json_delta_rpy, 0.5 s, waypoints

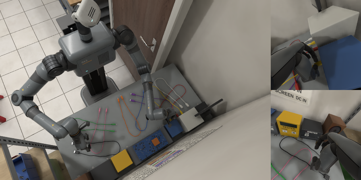R 483 -283 137, 3 26 -97, 91 -41 -9, 13, tips 17 26 108, 26 67 109, 6 44 75, -13 40 67. L 628 296 41, 22 -3 -98, 13 -99 6, 0, tips 15 -34 109, 25 -55 109, 6 -45 64, -14 -43 56. Base. Camera 674 -150 1342, -26 25 -93, 53 84 7

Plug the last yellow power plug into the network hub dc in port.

{"right": {"position": {"x": 2.8, "y": -0.2, "z": -2.0}, "rotation": {"roll": -0.5, "pitch": 0.4, "yaw": -0.1}, "thumb": {"thumb_x": -0.1, "thumb_y": -0.2, "thumb_z": 0.1}, "index": {"index_x": 0.5, "index_y": 0.4, "index_z": -0.4}, "middle": {"middle_x": 0.0, "middle_y": 0.2, "middle_z": -0.5}, "ring": {"ring_x": -0.2, "ring_y": -0.5, "ring_z": 0.6}}, "left": {"position": {"x": 18.4, "y": -4.5, "z": 2.0}, "rotation": {"roll": -0.1, "pitch": -0.1, "yaw": 0.0}, "thumb": {"thumb_x": 7.0, "thumb_y": -27.0, "thumb_z": -19.0}, "index": {"index_x": -2.0, "index_y": 25.0, "index_z": -21.0}, "middle": {"middle_x": 0.0, "middle_y": -0.1, "middle_z": 0.0}, "ring": {"ring_x": 0.1, "ring_y": 0.0, "ring_z": -0.1}}, "base": {"forward": 0.1, "left": 0.0, "turn_left": -0.1}}
